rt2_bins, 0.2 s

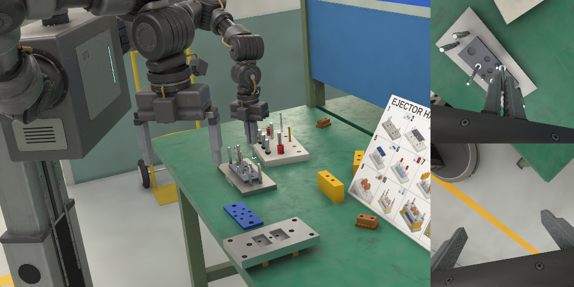R 411 -390 1221, 0 0 -100, 99 -13 0, 110. L 421 385 948, 0 0 -100, 90 -43 0, 6. Base. Camera 646 -1220 1568, -19 91 -36, 98 16 -11

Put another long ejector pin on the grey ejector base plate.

0 128 128 128 128 128 128 0 124 116 113 129 128 123 255 128 128 128
